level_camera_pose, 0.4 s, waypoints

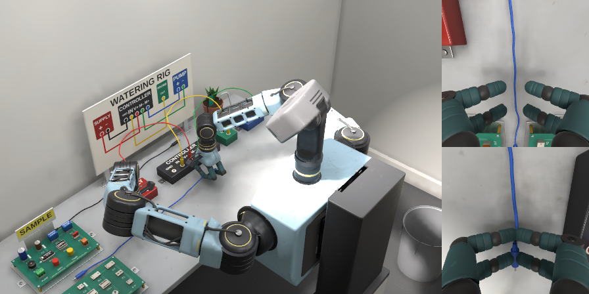R -71 1322 1437, 0 100 0, -70 0 72, 0, tips 19 -4 108, 19 6 109, -19 8 107, -19 -9 107. L -294 1297 1195, 0 100 0, 73 0 -68, 21, tips 19 19 109, 19 -19 109, -19 -19 109, -19 18 109. Base. Camera 1340, -1 64 77, 100 2 0
R482831609500600500430500572000t500500500i500500500m500500500r500500500 L426824549500600500573500432021t500500500i500500500m500500500r500500500 B500500500

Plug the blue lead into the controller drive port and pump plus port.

R504821633500600500428500569000t500517481i500476470m500478474r500523475 L427824549500600500573500432020r500499500
